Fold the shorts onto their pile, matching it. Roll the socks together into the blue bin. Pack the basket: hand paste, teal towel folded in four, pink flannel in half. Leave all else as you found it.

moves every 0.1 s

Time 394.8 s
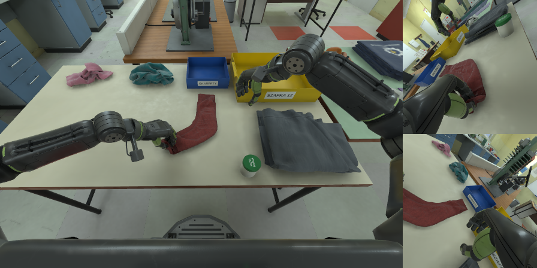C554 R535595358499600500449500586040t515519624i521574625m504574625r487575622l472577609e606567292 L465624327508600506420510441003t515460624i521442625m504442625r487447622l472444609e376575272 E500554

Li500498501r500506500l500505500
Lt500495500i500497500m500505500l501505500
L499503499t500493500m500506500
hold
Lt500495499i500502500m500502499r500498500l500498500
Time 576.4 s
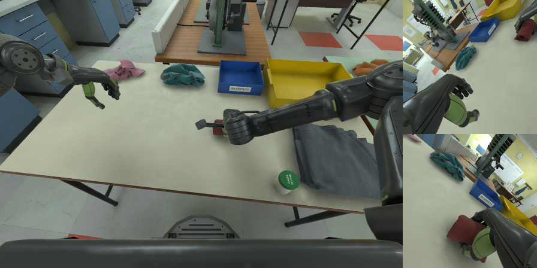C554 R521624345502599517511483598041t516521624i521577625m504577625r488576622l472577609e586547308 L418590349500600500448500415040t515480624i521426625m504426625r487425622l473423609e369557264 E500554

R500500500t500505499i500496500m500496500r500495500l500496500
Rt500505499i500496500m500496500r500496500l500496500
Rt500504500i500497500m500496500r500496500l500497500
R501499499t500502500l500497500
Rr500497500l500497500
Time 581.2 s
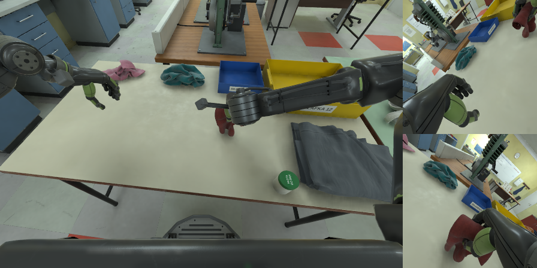C554 R522606348502598517514483597018t516531624i521565625m505564625r487561622l472562609e589536305 L418590349500600500448500415040t515480624i521426625m504426625r487425622l473423609e369557264 E500554

R509476513500502500500l500499500
R509478513500502500500i500496499e504487494
R509480513500502500500m500497499r500498499e504487494
R508485510500502500500i500495499
R505492505t500507498
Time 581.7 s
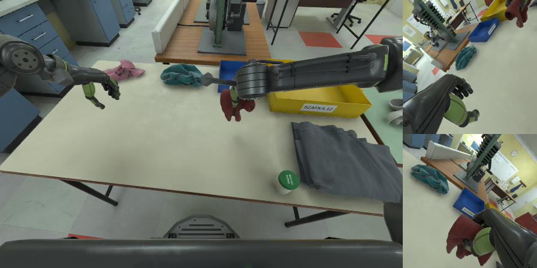C554 R526595355503599517518483597017t515531624i521565625m505563625r487560622l472561609e592530302 L418590349500600500448500415040t515480624i521426625m504426625r487425622l473423609e369557264 E500554

hold
Rl500499500
hold
hold
hold
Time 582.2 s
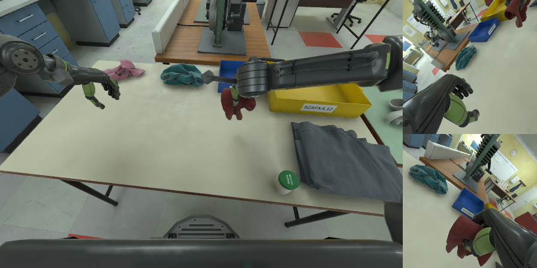C554 R527595356503599517518483597017t515532624i521564625m505563625r487560622l472560609e592530302 L418590349500600500448500415040t515480624i521426625m504426625r487425622l473423609e369557264 E500554

hold
hold
hold
hold
hold
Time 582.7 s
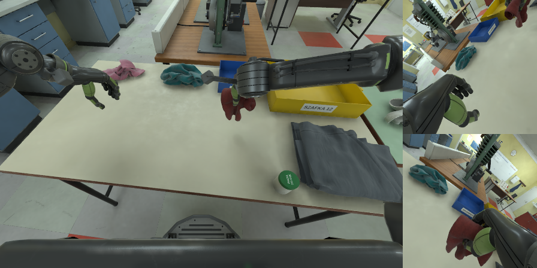C554 R527595356503599517518483597017t515532624i521564625m505563625r487560622l472560609e592530302 L418590349500600500448500415040t515480624i521426625m504426625r487425622l473423609e369557264 E500554

hold
hold
hold
hold
hold
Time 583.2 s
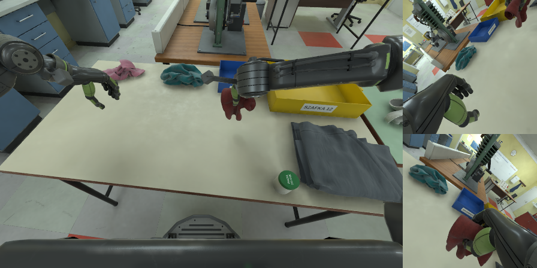C554 R527595356503599517518483597017t515532624i521564625m505563625r487560622l472560609e592530302 L418590349500600500448500415040t515480624i521426625m504426625r487425622l473423609e369557264 E500554

hold
hold
hold
hold
hold
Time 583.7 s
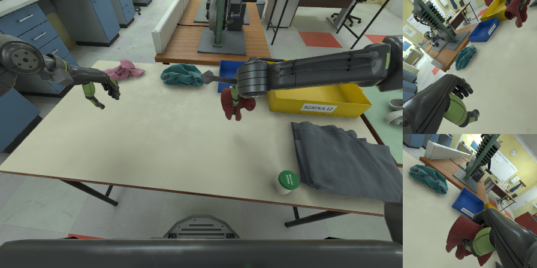C554 R527595356503599517518483597017t515532624i521564625m505563625r487560622l472560609e592530302 L418590349500600500448500415040t515480624i521426625m504426625r487425622l473423609e369557264 E500554

hold
hold
hold
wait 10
B500498505
B499493518
